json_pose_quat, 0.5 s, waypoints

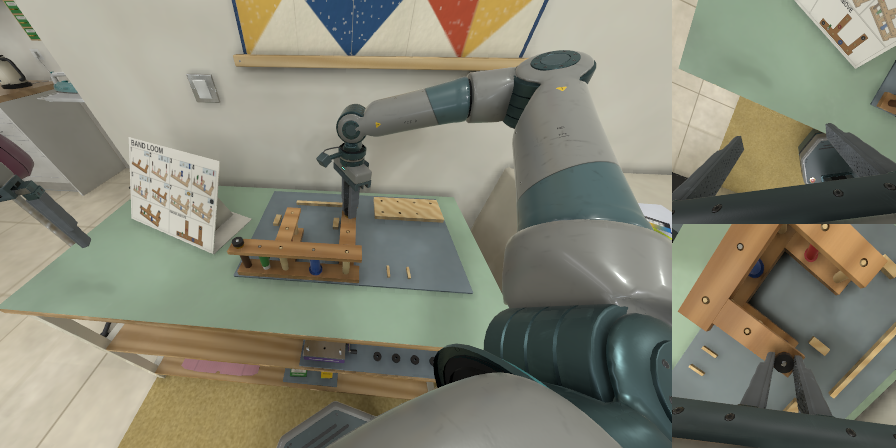R 575 -324 138, 0 0 -100, 100 -5 0, 29. L 632 336 252, 0 0 -100, 0 -100 0, 128. Base. Head -28 43. Camera 126 -39 583, 64 -34 -69, -47 -88 0
{"right": {"position": [0.575, -0.324, 0.138], "rotation": [0.000, 0.723, 0.691, -0.001], "gripper": 0.029}, "left": {"position": [0.632, 0.336, 0.252], "rotation": [0.000, 1.000, 0.000, -0.001], "gripper": 0.128}, "base": [0.000, 0.000, 0.000], "head": [-0.488, 0.756]}

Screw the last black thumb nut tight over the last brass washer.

{"right": {"position": [0.575, -0.323, 0.139], "rotation": [0.000, 0.757, 0.653, -0.001], "gripper": 0.000}, "base": [0.000, 0.000, 0.001]}
